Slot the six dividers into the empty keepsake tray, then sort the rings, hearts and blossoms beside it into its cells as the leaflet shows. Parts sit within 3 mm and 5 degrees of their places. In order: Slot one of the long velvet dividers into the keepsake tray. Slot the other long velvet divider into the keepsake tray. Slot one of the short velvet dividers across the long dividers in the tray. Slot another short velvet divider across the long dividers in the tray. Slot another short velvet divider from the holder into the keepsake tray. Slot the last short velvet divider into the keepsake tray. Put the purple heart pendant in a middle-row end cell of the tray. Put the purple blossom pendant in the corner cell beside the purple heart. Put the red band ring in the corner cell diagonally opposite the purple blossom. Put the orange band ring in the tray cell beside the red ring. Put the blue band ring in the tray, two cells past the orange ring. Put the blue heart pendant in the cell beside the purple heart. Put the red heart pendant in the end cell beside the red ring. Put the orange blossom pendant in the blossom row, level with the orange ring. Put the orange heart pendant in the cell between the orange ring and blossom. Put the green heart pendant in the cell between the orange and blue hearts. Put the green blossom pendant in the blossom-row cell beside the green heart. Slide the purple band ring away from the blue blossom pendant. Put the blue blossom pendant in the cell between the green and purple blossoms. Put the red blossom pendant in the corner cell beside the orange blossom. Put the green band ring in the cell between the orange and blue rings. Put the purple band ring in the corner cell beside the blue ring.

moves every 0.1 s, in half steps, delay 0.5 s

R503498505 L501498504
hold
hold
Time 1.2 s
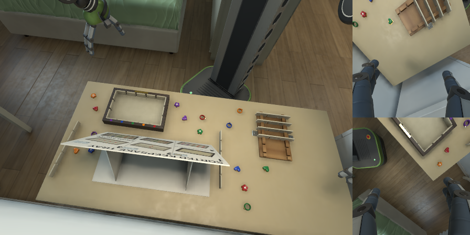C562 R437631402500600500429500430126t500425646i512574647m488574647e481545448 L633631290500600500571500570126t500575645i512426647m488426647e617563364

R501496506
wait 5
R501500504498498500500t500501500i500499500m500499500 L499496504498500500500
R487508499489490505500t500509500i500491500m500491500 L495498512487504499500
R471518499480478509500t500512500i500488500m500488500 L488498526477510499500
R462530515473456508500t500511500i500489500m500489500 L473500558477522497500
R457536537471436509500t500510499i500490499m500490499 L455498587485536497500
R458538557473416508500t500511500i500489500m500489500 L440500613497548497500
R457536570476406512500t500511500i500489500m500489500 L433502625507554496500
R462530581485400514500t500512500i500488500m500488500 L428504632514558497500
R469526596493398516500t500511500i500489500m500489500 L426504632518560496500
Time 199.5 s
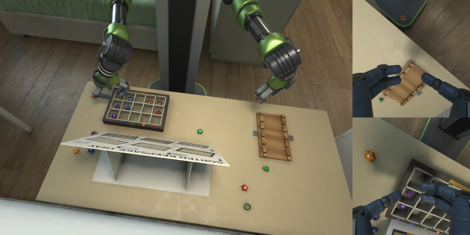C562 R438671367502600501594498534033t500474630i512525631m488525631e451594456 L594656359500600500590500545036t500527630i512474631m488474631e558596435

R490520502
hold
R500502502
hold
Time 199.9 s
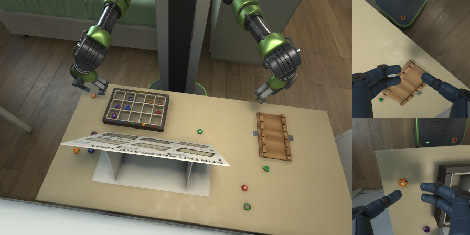C562 R417674373502600500599498487033t500474630i512525631m488525631e456595451 L594656359500600500590500545036t500527630i512474631m488474631e558596435

hold
hold
hold
R500508500t500505500i500494500m500495500
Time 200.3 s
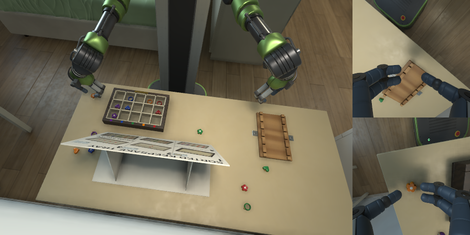C562 R413679374501600500598499480033t500474630i512525631m488525631e455596448 L594656359500600500590500545036t500527630i512474631m488474631e558596435

R500516498500498502500
R500520498500496502500t500505500m500495500
R500520500t500505500i500494500m500495500
R500514500t500505500i500494500m500495500
R500510502t500505500i500494500m500495500
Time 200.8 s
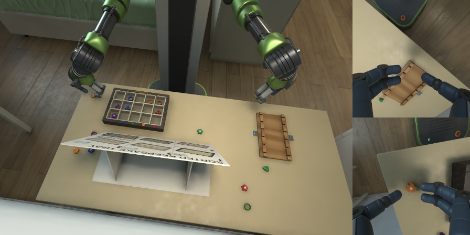C562 R414679374500600500598500480033t500474630i512525631m488525631e455596448 L594656359500600500590500545036t500527630i512474631m488474631e558596435

Rt500505500i500494500m500494500
Rt500503500i500497500m500495500
Rt500499500i500499499m500494500
Rt500499499m500494499
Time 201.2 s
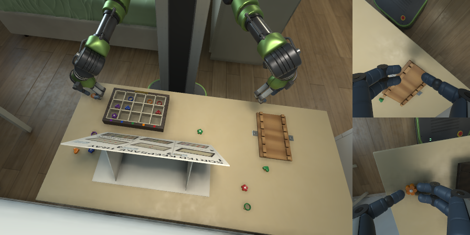C562 R413682373500600501598501482020t500480630i512518631m488519631e455596447 L594656359500600500590500545036t500527630i512474631m488474631e558596435

Rt500503499i500497498m500499499
Rt500506497i500496498m500498498
Rm500499498
Rt500505498
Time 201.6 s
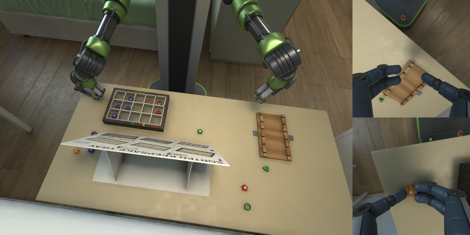C562 R413683373499600500598501482012t500484630i512514632m488513631e455596447 L594656359500600500590500545036t500527630i512474631m488474631e558596435

Rm500498498
Ri500495498m500497498
hold
hold
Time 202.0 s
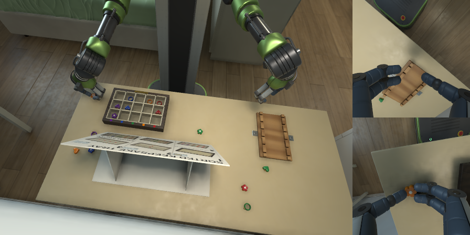C562 R414683373499600501598501482012t500484629i512514631m488512631e455596447 L594656359500600500590500545036t500527630i512474631m488474631e558596435

R500494502
R500486502500498500500
R506474499500484500500
R515468492500468498500
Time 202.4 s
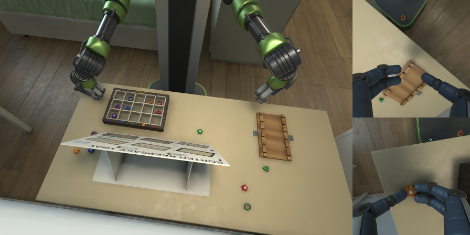C562 R413683373500600501598501482012t500484629i512514631m488512631e455596447 L594656359500600500590500545036t500527630i512474631m488474631e558596435

R526474488499444496500
R536482485501424494500
R541486482501408494500
R544484479501402494500
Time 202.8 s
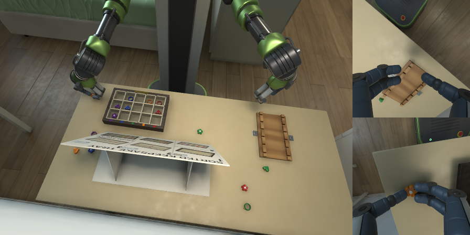C562 R414682373500600501598501483011t500484629i512514631m488512631e455596447 L594656359500600500590500545036t500527630i512474631m488474631e558596435

R546480477501398494500
R550476476503398493500
R564474466503396493500
R583472458503400495500
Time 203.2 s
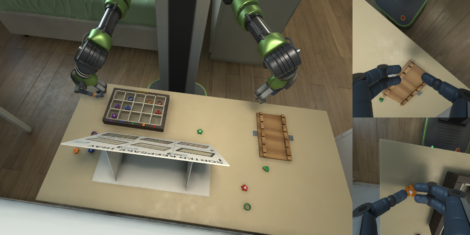C562 R418678371502600501598498519011t500484629i512514632m488512631e456595452 L594656359500600500590500545036t500527630i512474631m488474631e558596435

R606478446503418495500
R627484437503438497500i500494497
R640494432501460498500
R642498431501474498500
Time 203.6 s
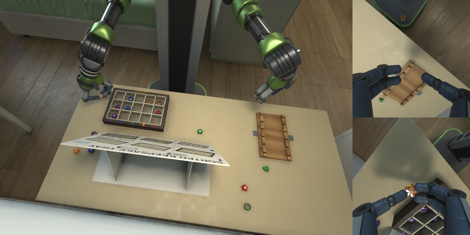C562 R427674367504600505569494572011t500484629i512514632m488512631e457594457 L594656359500600500590500545036t500527630i512474631m488474631e558596435

R633502436501484496500
R618504443501488496500
R589512460501492498500
R560516474501494498500
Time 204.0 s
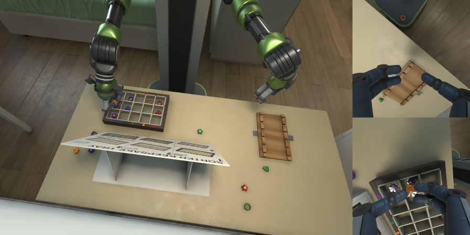C562 R446671357501600509527491596011t500484629i512514632m488512631e452595454 L594656359500600500590500545036t500527630i512474631m488474631e558596435

R532514488
hold
hold
hold
